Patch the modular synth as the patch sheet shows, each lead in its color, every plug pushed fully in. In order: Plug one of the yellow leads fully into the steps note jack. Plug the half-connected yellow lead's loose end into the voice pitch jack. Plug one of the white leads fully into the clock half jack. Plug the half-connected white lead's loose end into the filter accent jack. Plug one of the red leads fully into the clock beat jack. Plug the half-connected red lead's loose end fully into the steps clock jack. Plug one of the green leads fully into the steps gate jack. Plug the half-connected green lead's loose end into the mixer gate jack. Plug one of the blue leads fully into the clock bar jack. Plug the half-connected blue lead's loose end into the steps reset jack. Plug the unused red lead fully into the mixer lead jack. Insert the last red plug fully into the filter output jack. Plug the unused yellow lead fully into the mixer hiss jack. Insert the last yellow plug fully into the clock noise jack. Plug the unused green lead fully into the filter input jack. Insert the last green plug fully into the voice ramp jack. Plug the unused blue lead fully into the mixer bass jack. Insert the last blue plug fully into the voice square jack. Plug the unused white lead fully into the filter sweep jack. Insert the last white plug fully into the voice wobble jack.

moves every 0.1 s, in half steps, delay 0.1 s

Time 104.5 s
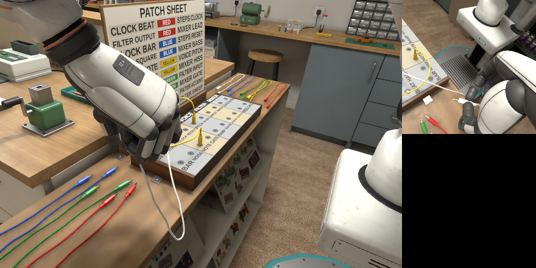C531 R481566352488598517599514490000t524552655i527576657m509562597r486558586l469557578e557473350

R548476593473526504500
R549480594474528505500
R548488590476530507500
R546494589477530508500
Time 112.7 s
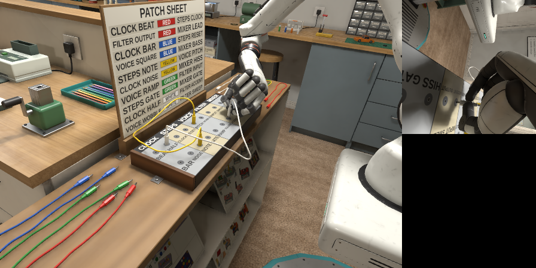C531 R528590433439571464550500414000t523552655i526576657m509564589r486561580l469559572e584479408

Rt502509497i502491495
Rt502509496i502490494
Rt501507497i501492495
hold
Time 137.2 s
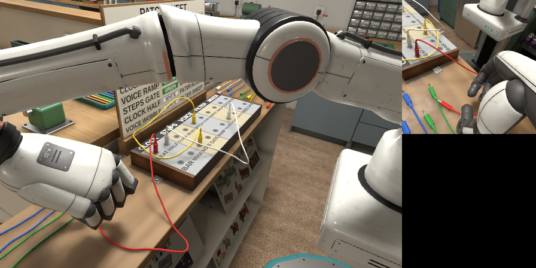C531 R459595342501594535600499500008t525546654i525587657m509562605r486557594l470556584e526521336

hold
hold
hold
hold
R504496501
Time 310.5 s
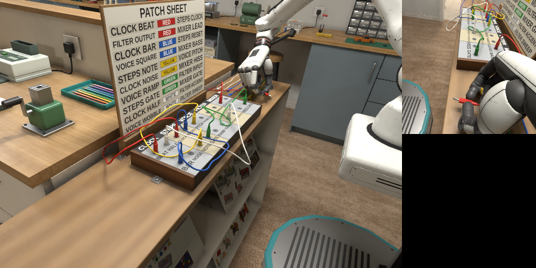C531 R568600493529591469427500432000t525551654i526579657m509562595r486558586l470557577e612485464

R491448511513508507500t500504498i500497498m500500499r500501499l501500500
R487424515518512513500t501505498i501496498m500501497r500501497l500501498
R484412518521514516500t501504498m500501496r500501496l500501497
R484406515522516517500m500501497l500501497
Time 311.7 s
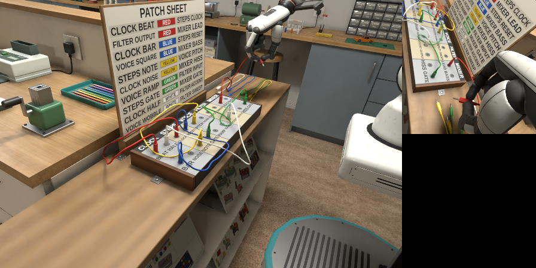C531 R557566491494600500404494473000t525553654i526578656m510564589r485561579l468559572e636457421

R482476461520526515500
R473478460520526515500
R465484458520526515500
R460492458521524513500
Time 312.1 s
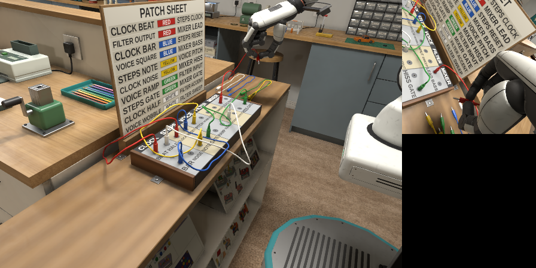C531 R552562484487598514401488490000t525553654i526578656m510564589r485561579l469560572e644455407

R458496457520520512500
R463498453518518510500
R470500448518518507500
R473500446517518506500
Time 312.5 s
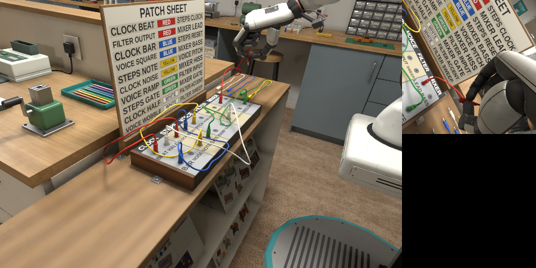C531 R542561475483593533402480506000t525553654i526578656m510564589r485561579l469560572e656457397

R473498446515516505500
R476496446514514503500
R477496444513514502500
R486498442513514499500
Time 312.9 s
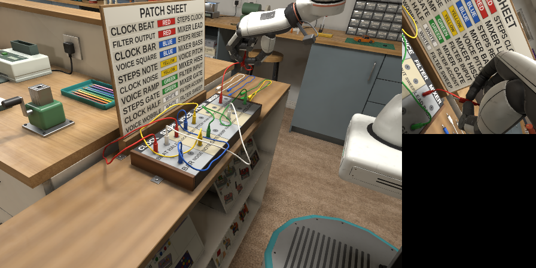C531 R537561463486588546404477517000t525553654i526578656m510564589r485561579l469560572e662457400

R490504443511514495500
R494516453509512492500
R494530465506508489500
R495542480502504487500
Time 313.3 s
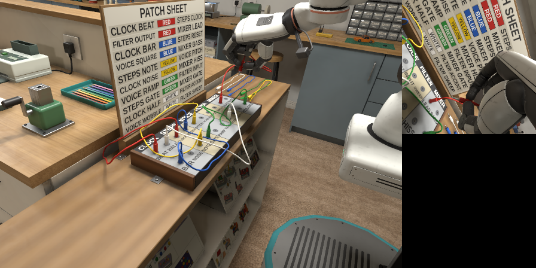C531 R536562453494584554405478524000t525553654i526578656m510564589r485561579l469560572e659457405

R496548493500502486500
R497552500500500486500
R497552500499500487500t502506498i501494498r500501499
R497548500497500489500t502505498i501495498
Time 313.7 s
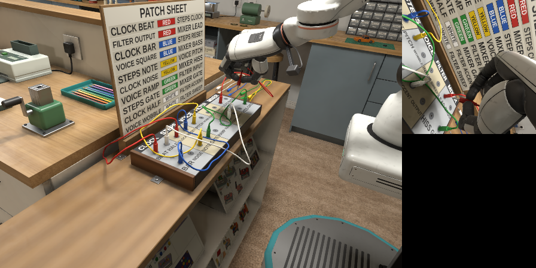C531 R535572451504583555404488526000t525553654i526578656m510564589r485561579l469560572e647455407

R499548501497498489500t502506497i501494497
R499546501499498487500t501507497i501493496
R499540501499500490500t501508497i502492496
R500522500499500496500t501509496i502491495
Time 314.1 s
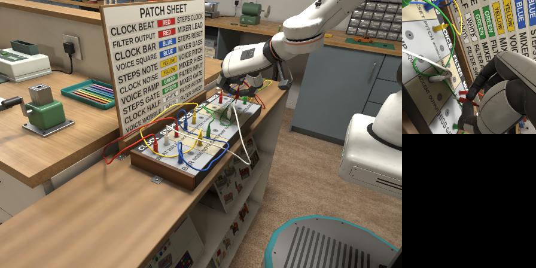C531 R535585451513583554403499526000t526553654i526578657m510564589r485561579l469560572e632456407

hold
Rt501509496
Rt501506497i501494497
Rt500504498i500496498
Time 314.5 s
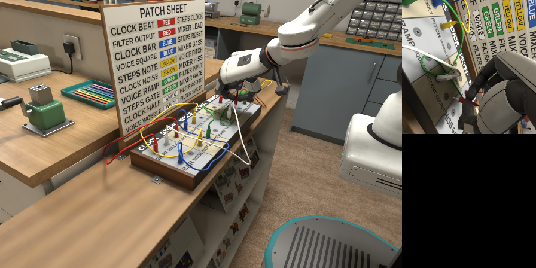C531 R535586451514583554403500526000t526553654i527577657m510564589r485561579l469560572e632456407

Rr500500501
R500498503m500499501l501499501
hold
hold
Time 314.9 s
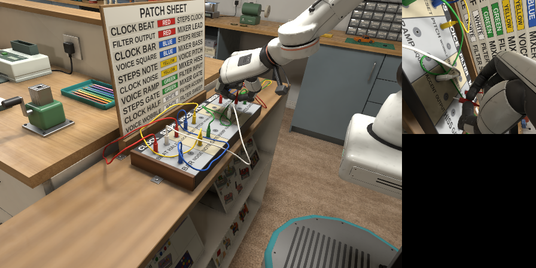C531 R535586451514583554403500526000t525552654i526578657m510564589r486561580l469559573e632456408

hold
R504510507
R505520511
R503522509t501505498
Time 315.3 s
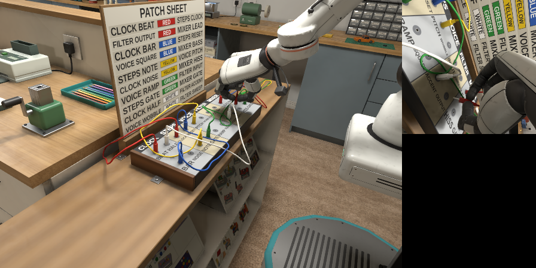C531 R535589452514583554403500526000t525552654i526578657m510563590r486561580l469559573e630457408

R501516501
hold
R503502500
Ri501494497
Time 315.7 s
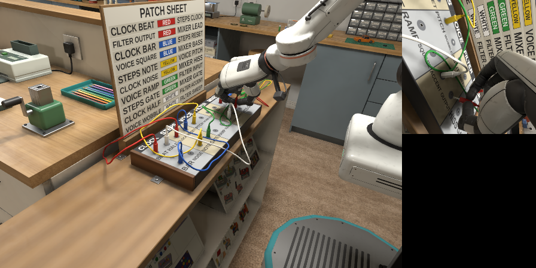C531 R535591452514583554403500526000t525553654i526578657m510563590r486561580l469559573e628457408

R501500501t501506498r500500499
Rt501507497i501493496m500501499
Rt501508497i501492496l500501499
R503498497t501507497
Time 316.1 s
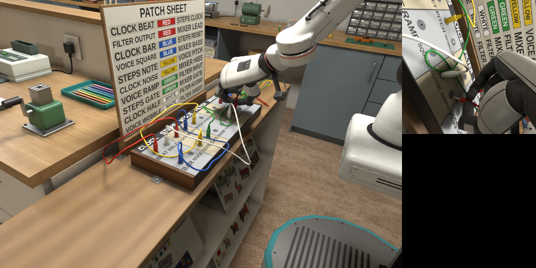C531 R535591452514583554403500526000t525553654i526578657m510564589r486561580l469559573e628457408

R503498494t501504499i501495498
R501498496i501496498l501500500
R500498497m500500501l501499501
R500500497
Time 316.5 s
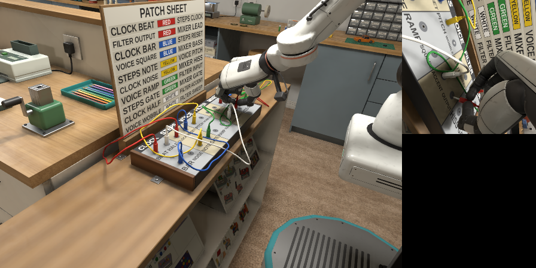C531 R536591451514583554403500526000t525553655i526578657m510564589r486561580l469560572e628457408

R500502494
R500504494
R500504497501500499500
R500500494507500499500
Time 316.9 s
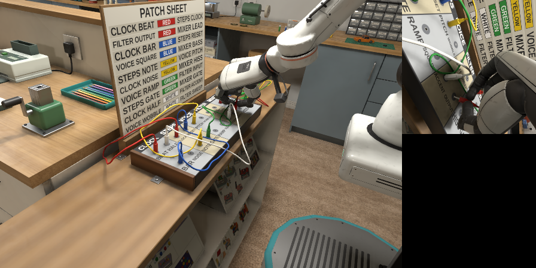C531 R535591450514583554403500526000t525553655i526577657m510564590r486561580l469559573e627457408

R497498489511500497500
R496498484516500496500t501505498i501495498
R496498484517500495500t501506497i501494497
R498502483517500495500t501507497
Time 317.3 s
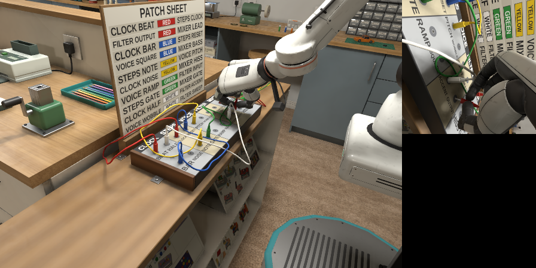C531 R534591448516577562403500526000t525553655i526578657m510564590r486561580l469559573e624458406

R497502486516500496500t501508496i501493496m500500499
R499502490509500497500i501492496l500501500
Rt502509495i502491495
hold
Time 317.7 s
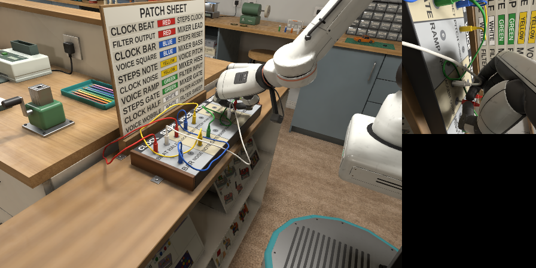C531 R534591446518571568403500526000t525553655i526578657m510564589r486561580l469559572e618459404

R501500501500500500500t502508496i502492495
Rt502509496i501491495l501500500
Rt502508496i501492495
Rt502505498i501495497
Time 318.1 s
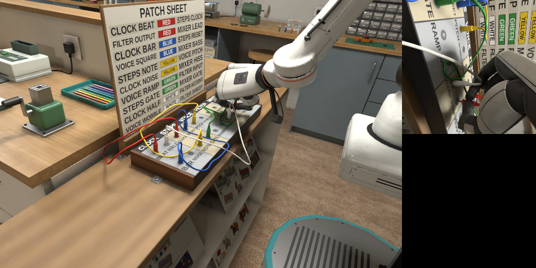C531 R534591446518571568403500526000t525553655i526578657m510564589r486561580l468560572e618459404

Rt502504498
Rt501504498m500500501
R503500500t501506497i500494496r500500501l501499501
R504502499t501508496i501492495
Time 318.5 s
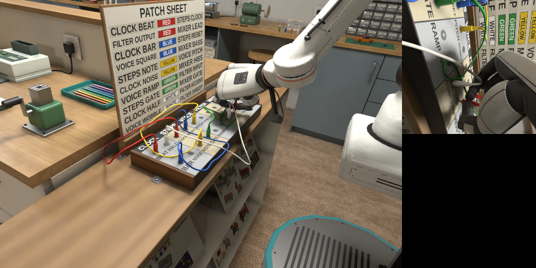C531 R534591446518571568403500526000t525553655i527578657m510564589r486561580l469560572e618459404

R504504496r499500500l501500500
R503506497t502509496
R503510500t502511494i502489494m500500499r500500499
R503512503t502513494i502487493
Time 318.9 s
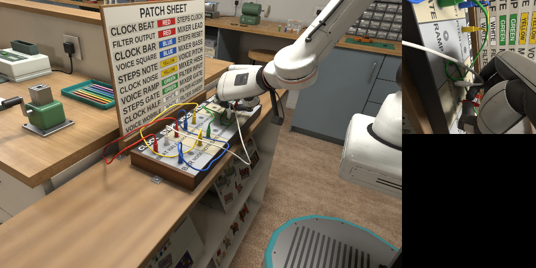C531 R534592445518571569403499526000t525553655i526578657m510564590r485561580l469559573e617459404

R504514501t503515493i503486492
R503512500t503517492i503484491
R504514501t504518491i504483490
R504516501
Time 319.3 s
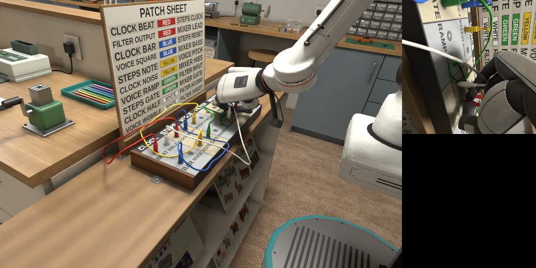C531 R534593445518571568403499526000t524553655i526578657m510564589r486561580l469559572e616460404

R504516501
Rt504518491
Rt503518491i504482489
hold
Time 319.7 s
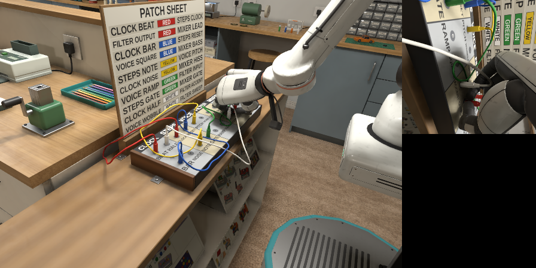C531 R534595445518571568403499526000t524553655i526578657m510564589r486561580l469559572e614461403

hold
R504504501t503517492i504483490m500500501
R504502501t502509495i502491494m500498504r500499502l501498503
Rt501498499i500503498m499498513r500497509l501499506
R504502502t501493500i499509499m499499509r500497512l501497511
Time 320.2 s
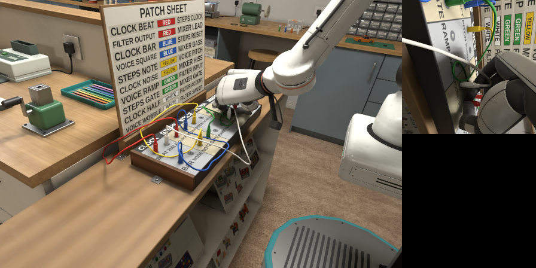C531 R534595445518571568403499526000t524553654i526579657m510562594r486560583l469558575e614461403

Rt501491501i499510500m499500506
Rt500493501m500500503r500499506
Rt500495501i500502500m500500503
Rm500500503l500500501
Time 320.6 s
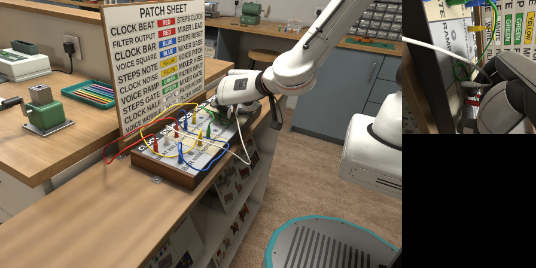C531 R534595445518571568403500526008t524546654i525588657m509562601r486557594l470556584e614461403

Ri500499500m500500503
Rm500500503
R503492503m500500503
R503482509
R503474511t500501500
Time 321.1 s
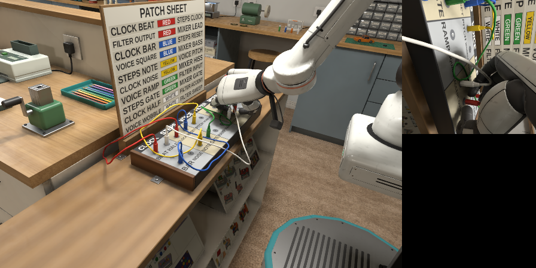C531 R535594446518571568403500526010t524544655i525588657m509562605r486557594l470556584e615460403

R501472513t500502500
R501480510
R501490504
hold
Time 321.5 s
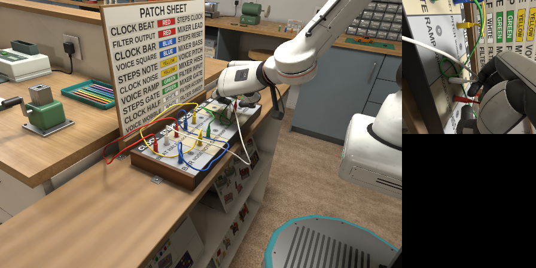C531 R535589448518571568403500526008t524545655i525588657m509562605r486557594l470556584e620459405

hold
hold
Rt500504500i500495500
hold
Rt500504500i500495500
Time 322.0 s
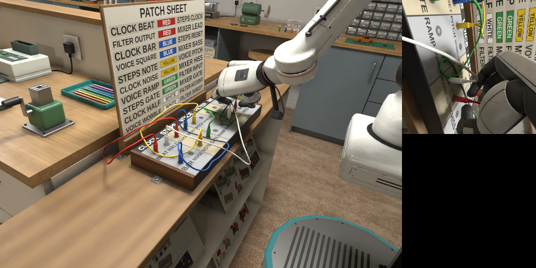C531 R534589448518571568403500526004t524548655i525585657m509562605r486557594l470556584e620459405

Rt500503500i501494500
Rt500503500
Rt500503500i501494500
Rt500504500i501494500
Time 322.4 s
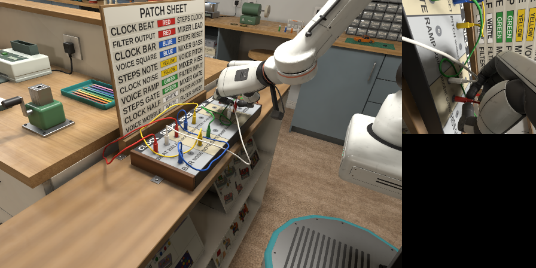C531 R534589448518571568403500526000t524551655i526580657m509562605r486557594l470556584e620459405

Rt500501498i500497498
Rt501506496i501494495m500500496r500501496l501500497
Rt501509494i501491493m500499495r500500496
Rr500500496l501501496
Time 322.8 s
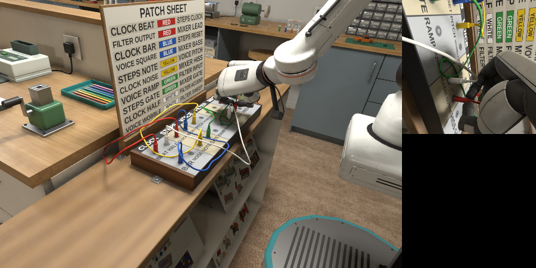C531 R534589448518571568403500526000t524552654i526577656m509562604r486557592l470556583e620459405

Rt501510496i502491496m500500495r500500496l501501496
Rm500500495r500500496
Rt501510496i502490495r500500496l500501497
Ri502489495m500500496r500501496l500501497
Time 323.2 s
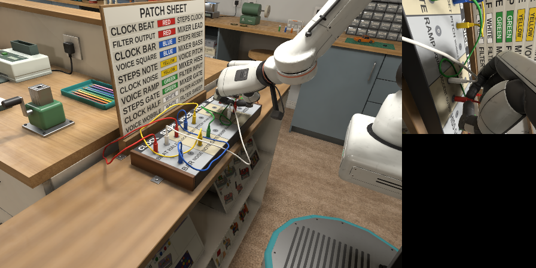C531 R534589448518571568403500526000t524554654i527577656m509561597r486557587l470557578e620459405

Rt502511495i502488494m500500496r500501496l500501497
R504502499t502513494i502487493m500500496r500501496l500501497
R504506499t502515493i502485492m500501496r499501496l500501497
R504510499t502516492i503484491
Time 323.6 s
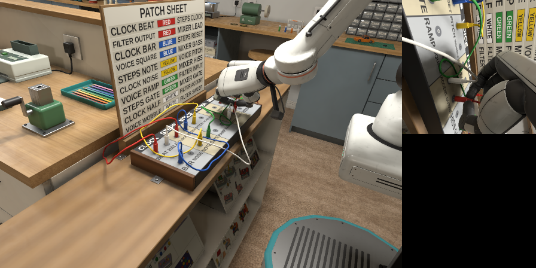C531 R535589448518571568403499526000t524554653i526577656m509561592r486558582l470558575e620459405

R503514500m500502498r499502498l500501498
R504518501m500502498
R504520501r500502499
hold
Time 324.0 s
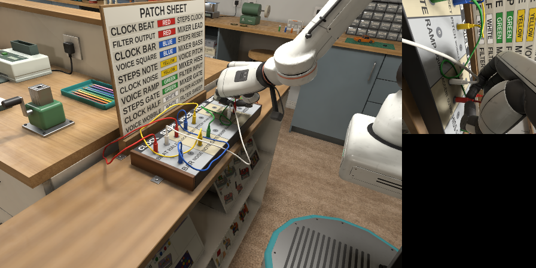C531 R534590447517571568403499526000t522554653i526577656m509564589r486560580l469560572e619459405

hold
hold
R507510502t505514494i503486492m500500501r500500501l501499501
R507502502t504505498i501495497m500497505r500499502l501499502
Rt503495501i499507500m500497511r500498507l501498506
